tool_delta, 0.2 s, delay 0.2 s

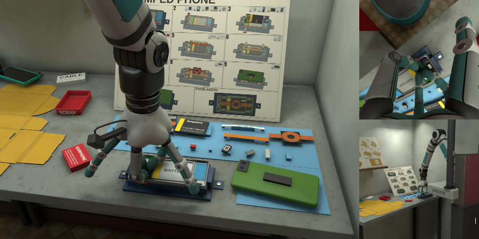R -86 454 480, -7 100 -6, 19 7 98, 13, tips 0 -15 133, 102 -33 138, 9 12 132, -9 11 132, -102 -33 138. Base. Camera 485, -2 57 82, 100 4 0

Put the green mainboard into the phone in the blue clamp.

R500500501500500500501t500499500i500500500m500501500r501499500l500500500
